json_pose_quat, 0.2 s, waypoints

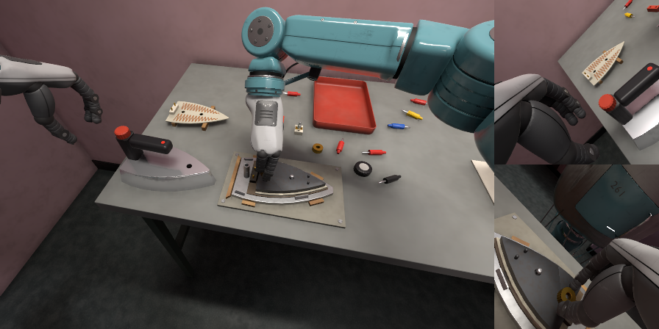R 488 -74 852, 0 0 -100, -98 20 0, 11, tips 17 29 125, 15 65 126, 7 45 63. L 546 245 937, 0 0 -100, -94 35 0, 38, tips 15 -20 125, 24 -73 126, 7 -74 126. Base. Camera 213 -7 1205, 63 -7 -77, -10 -99 0
{"right": {"position": [0.488, -0.074, 0.852], "rotation": [0.003, -0.631, 0.776, 0.000], "gripper": 0.011, "thumb": [0.017, 0.029, 0.125], "index": [0.015, 0.065, 0.126], "middle": [0.007, 0.045, 0.063]}, "left": {"position": [0.546, 0.245, 0.937], "rotation": [0.001, -0.569, 0.822, 0.001], "gripper": 0.038, "thumb": [0.015, -0.020, 0.125], "index": [0.024, -0.073, 0.126], "middle": [0.007, -0.074, 0.126]}, "base": [0.000, 0.000, 0.000]}

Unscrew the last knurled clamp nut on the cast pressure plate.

{"right": {"position": [0.488, -0.075, 0.853], "rotation": [0.003, -0.433, 0.902, -0.001], "gripper": 0.016, "thumb": [0.017, 0.024, 0.125], "index": [0.015, 0.070, 0.126]}, "left": {"position": [0.546, 0.243, 0.938], "middle": [0.008, -0.074, 0.126]}}
